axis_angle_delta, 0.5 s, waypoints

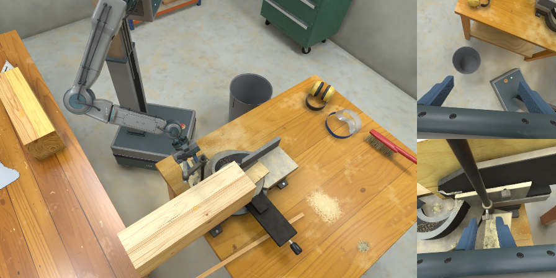R 410 -589 839, 53 -38 -76, -70 -70 -13, 31. L 444 387 1322, 27 -29 -92, -52 -84 11, 110. Camera 526 -1190 1962, -6 56 -82, 99 17 4

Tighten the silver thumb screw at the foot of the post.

right position: -2.0 1.9 3.3; rotation: 0.34 -0.05 0.94 0.1; gripper: 7.0
left position: -0.1 0.1 0.0; rotation: -0.02 -1.00 0.06 0.1
